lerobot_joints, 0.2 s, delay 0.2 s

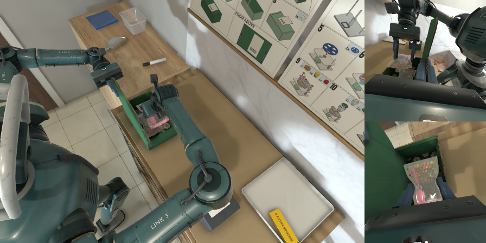R joints 102 8 -101 87 -70 57 -10, 436 124 122, -1 44 -90, 99 -9 -6, 58. L joints 63 83 -77 104 -7 73 -104, 364 240 178, -8 -99 -8, -100 9 -4, 2. Torso joints 358. Base. Camera 215 -308 815, 35 40 -85, 78 -63 2
{"right_j1.pos": 102.5, "right_j2.pos": 8.3, "right_j3.pos": -100.7, "right_j4.pos": 87.5, "right_j5.pos": -69.6, "right_j6.pos": 56.6, "right_j7.pos": -9.6, "right_grip.pos": 53, "left_j1.pos": 62.8, "left_j2.pos": 83.2, "left_j3.pos": -76.6, "left_j4.pos": 104.2, "left_j5.pos": -7.5, "left_j6.pos": 72.9, "left_j7.pos": -104.0, "left_grip.pos": 2, "t1.pos": 357.6, "forward.pos": 0.0, "left.pos": 0.0, "turn_left.pos": 0.0}

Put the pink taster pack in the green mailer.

{"right_j1.pos": 97.9, "right_j2.pos": 4.5, "right_j3.pos": -104.7, "right_j4.pos": 86.7, "right_j5.pos": -74.9, "right_j6.pos": 50.7, "right_j7.pos": -6.4, "right_grip.pos": 52, "left_j1.pos": 62.8, "left_j2.pos": 83.2, "left_j3.pos": -76.6, "left_j4.pos": 104.2, "left_j5.pos": -7.4, "left_j6.pos": 73.0, "left_j7.pos": -104.0, "left_grip.pos": 0, "t1.pos": 357.6, "forward.pos": 0.0, "left.pos": -0.1, "turn_left.pos": 0.0}
